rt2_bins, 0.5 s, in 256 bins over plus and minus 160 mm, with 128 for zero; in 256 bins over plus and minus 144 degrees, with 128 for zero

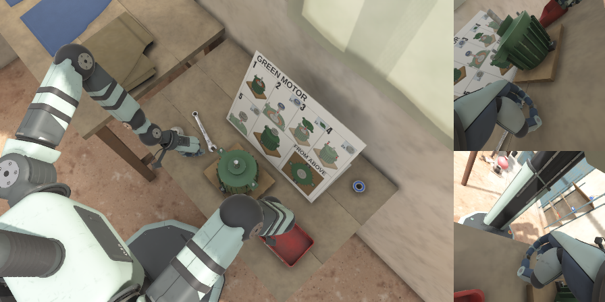R 368 -120 28, -5 3 -100, -80 60 6, 3, tips 14 28 90, 16 49 92, 5 38 53, -8 36 48. L 426 156 25, 2 -4 -100, -79 61 -4, 4, tips 15 -27 90, 15 -48 92, 6 -38 52, -8 -36 47. Base. Camera 317 -271 1136, 17 30 -94, 75 -66 -8

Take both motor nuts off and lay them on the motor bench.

0 127 127 110 128 128 127 247 127 123 130 128 132 130 128 128 128 128 128 128 128 129 111 128 128 127 243 127 133 130 127 122 131 128 128 128 128 128 128 128 128 128
